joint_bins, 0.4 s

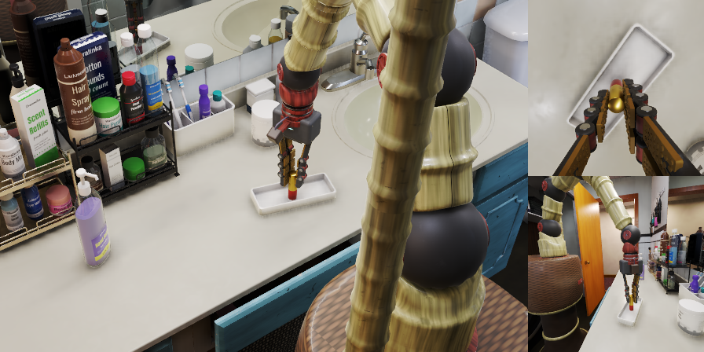R joints 23 27 40 83 0 29 48, 552 -222 67, -1 0 -100, 95 31 0, 18. Torso joints 267. Camera -318 584 1121, 57 -48 -67, -63 -78 1

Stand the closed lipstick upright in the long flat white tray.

127 128 128 128 125 127 131 81 128
